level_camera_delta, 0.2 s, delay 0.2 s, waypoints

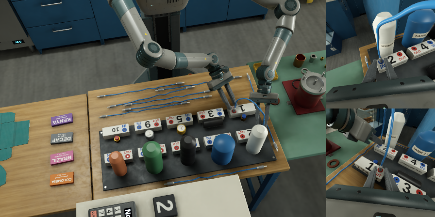R 284 1445 935, 43 64 -63, -82 -1 -57, 28. L 412 1442 806, -7 65 -76, -100 0 10, 28. Base. Camera 2326, -4 84 54, 100 5 0

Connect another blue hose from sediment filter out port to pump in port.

R470479528504493509500 L500475547507506495500 B499499500
